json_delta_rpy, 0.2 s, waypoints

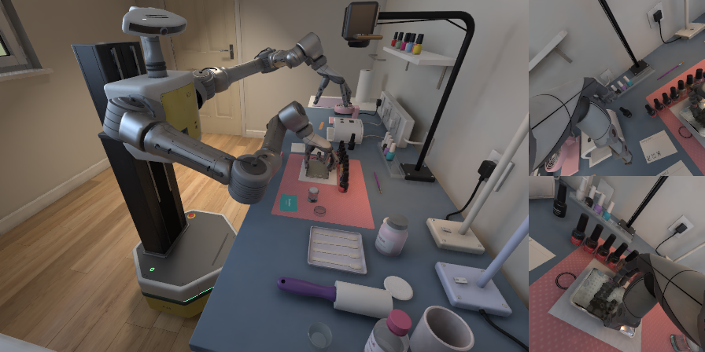R 637 61 22, 2 0 -100, 100 -1 2, 69, tips 11 6 134, 26 90 136, 7 93 135, -11 47 60. L 655 262 218, 0 0 -100, -100 0 0, 104, tips 9 10 133, 25 -112 135, 7 -113 135, -11 -113 131. Camera 616 -774 486, -20 82 -53, 97 23 -1

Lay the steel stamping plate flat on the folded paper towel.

{"right": {"position": {"x": 0.4, "y": -0.1, "z": -3.2}, "rotation": {"roll": 0.2, "pitch": 0.0, "yaw": 0.0}, "grip": 0.53, "thumb": {"thumb_x": 1.8, "thumb_y": 29.4, "thumb_z": -3.3}, "index": {"index_x": -1.4, "index_y": -14.2, "index_z": -1.3}, "middle": {"middle_x": -0.6, "middle_y": -13.4, "middle_z": -2.1}, "ring": {"ring_x": 0.0, "ring_y": -0.7, "ring_z": 0.3}}, "left": {"position": {"x": 0.1, "y": 0.1, "z": -0.1}}}
